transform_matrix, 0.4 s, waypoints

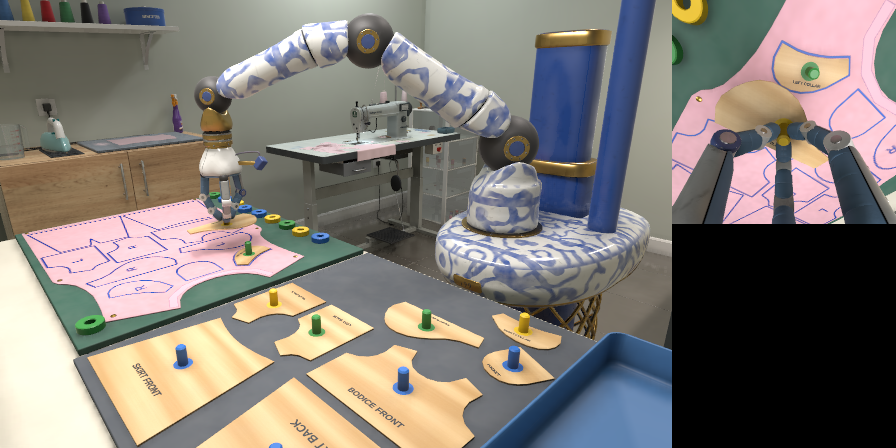R 477 -416 94, 0 -1 -100, 99 17 0, 9, tips 0 -13 146, 11 6 146, -11 6 146. Base. Camera 908 480 386, -61 -73 -32, -76 65 -3
matrix: -0.171 0.985 0.003 0.477 0.985 0.171 -0.009 -0.416 -0.010 0.001 -1.000 0.094; gripper: 0.009; thumb: 0.000 -0.013 0.146; index: 0.011 0.006 0.146; middle: -0.011 0.006 0.146
base: 0.000 0.000 0.000

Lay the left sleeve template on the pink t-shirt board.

matrix: -0.016 1.000 0.003 0.485 1.000 0.016 -0.011 -0.452 -0.011 0.003 -1.000 0.076; gripper: 0.000; thumb: 0.000 -0.007 0.143; index: 0.002 0.001 0.141; middle: -0.002 0.001 0.141
